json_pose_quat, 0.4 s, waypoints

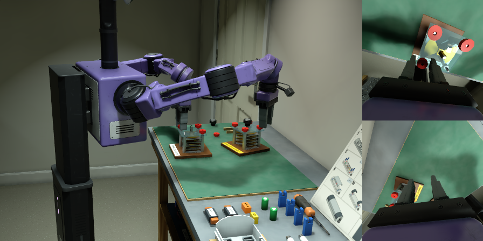R 549 -289 177, 0 0 -100, -85 -53 0, 42. L 333 -25 115, 0 0 -100, -11 -99 0, 36. Base. Camera -423 -1548 673, 42 85 -30, 90 -44 2
{"right": {"position": [0.549, -0.289, 0.177], "rotation": [0.001, 0.874, -0.486, 0.001], "gripper": 0.042}, "left": {"position": [0.333, -0.025, 0.115], "rotation": [0.001, -0.998, 0.055, -0.002], "gripper": 0.036}, "base": [0.000, 0.000, 0.000]}

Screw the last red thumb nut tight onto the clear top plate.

{"left": {"position": [0.339, -0.020, 0.149], "rotation": [0.001, -0.999, 0.052, -0.001]}}
